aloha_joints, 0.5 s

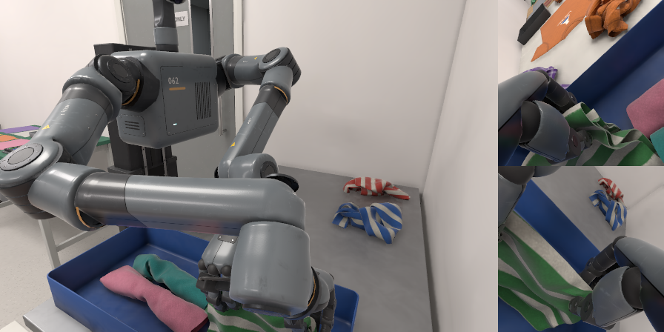R joints 33 56 -28 81 101 -77 -82, 587 -296 892, 14 6 -99, -5 100 6, 0, tips 18 41 123, 25 59 125, 6 58 125, -13 51 121. L joints 102 0 -110 78 86 -13 18, 444 -307 894, 9 -5 -99, -2 100 -5, 0, tips 17 -42 122, 24 -58 125, 6 -56 125, -13 -51 121. Torso joints 691. Base. Camera 671 -608 1260, -48 82 -32, 86 50 0
[1.773, 0.005, -1.927, 1.362, 1.506, -0.228, 0.313, 0.00, 0.017, -0.042, 0.122, 0.024, -0.058, 0.125, 0.006, -0.056, 0.125, -0.013, -0.051, 0.121, 0.580, 0.982, -0.489, 1.417, 1.768, -1.336, -1.433, 0.00, 0.018, 0.041, 0.123, 0.025, 0.059, 0.125, 0.006, 0.058, 0.125, -0.013, 0.051, 0.121, 0.691, 0.000, 0.000, 0.000]

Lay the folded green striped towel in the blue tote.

[1.560, -0.143, -1.785, 1.096, 1.531, -0.420, 0.063, 0.00, 0.019, -0.060, 0.115, 0.024, -0.043, 0.119, 0.006, -0.049, 0.122, -0.013, -0.050, 0.121, 0.594, 0.939, -0.514, 1.242, 1.798, -1.347, -1.590, 0.00, 0.019, 0.060, 0.115, 0.024, 0.045, 0.120, 0.006, 0.050, 0.122, -0.013, 0.051, 0.121, 0.690, 0.000, 0.000, 0.000]
